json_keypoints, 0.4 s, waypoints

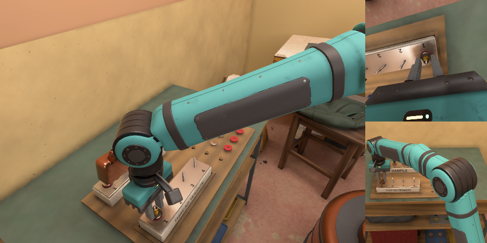R 820 270 800, 0 0 -100, 28 96 0, 25. Camera 646 530 1279, 27 -76 -59, -95 -30 -4
{"arm": {"points": [820.2, 269.5, 920.1, 813.8, 248.2, 800.1, 826.2, 291.4, 800.1]}}

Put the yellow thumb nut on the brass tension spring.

{"arm": {"points": [822.1, 256.7, 968.2, 815.6, 235.5, 848.2, 828.4, 278.6, 848.3]}}
